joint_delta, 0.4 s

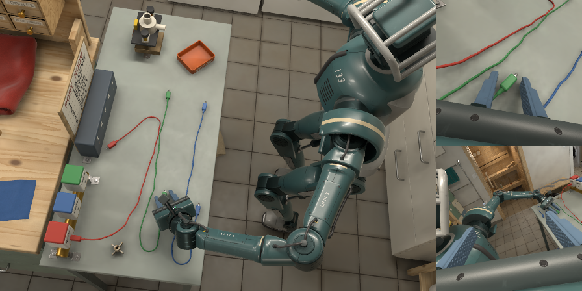R joints 66 31 -9 119 -58 79 5, 303 -81 1304, -14 98 -17, 98 11 -17, 110. L joints 73 85 -93 82 -35 46 -79, 485 459 896, 54 -55 -64, -71 -70 0, 36. Torso joints 373. Base. Camera 319 807 2098, 5 -43 -90, -95 -31 9

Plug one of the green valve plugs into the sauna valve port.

L500500500500500500500464
